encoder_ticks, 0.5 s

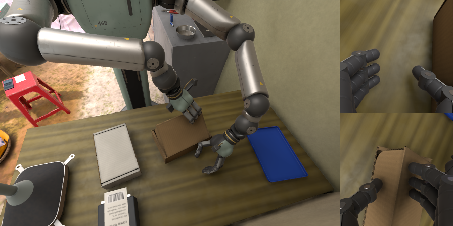R joints 95 -2 -100 86 -54 2 149, 491 217 148, 7 43 -90, 85 44 28, 39, tips 0 -30 145, 23 26 147, 0 26 146, -23 26 146. L joints 69 44 -84 62 -51 26 127, 668 234 37, 20 -64 -74, -95 -30 0, 49, tips 0 34 145, 23 -33 147, 0 -33 147, -23 -33 147. Torso joints 738. Base. Camera 814 38 674, -54 16 -82, 25 97 2
3125,2025,907,3023,1431,2066,3743,39,0,-30,145,23,26,147,0,26,146,-23,26,146,2835,2551,1088,2754,1470,2344,3492,49,0,34,145,23,-33,147,0,-33,147,-23,-33,147,738,0,0,2048

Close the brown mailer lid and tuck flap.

3093,2037,836,3161,1516,1793,3722,23,0,-22,143,23,26,147,0,26,147,-23,25,146,2834,2553,1089,2757,1471,2342,3494,52,0,37,144,23,-33,147,0,-33,147,-23,-33,147,738,0,0,2048
